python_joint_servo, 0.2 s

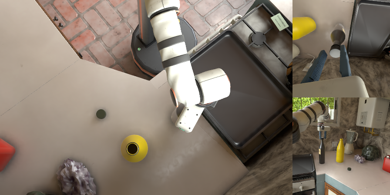R joints -45 143 55 -26 75 138, 497 -377 299, 0 0 -100, -36 93 0, 47. Torso joints 930. Camera 510 -570 1030, -15 12 -98, 62 78 0
arm.servo_j([-0.787, 2.496, 0.965, -0.454, 1.308, 2.408])
arm.gripper.move(0.047)
torso.move(0.930)

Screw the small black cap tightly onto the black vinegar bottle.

arm.servo_j([-0.775, 2.493, 0.985, -0.463, 1.303, 2.303])
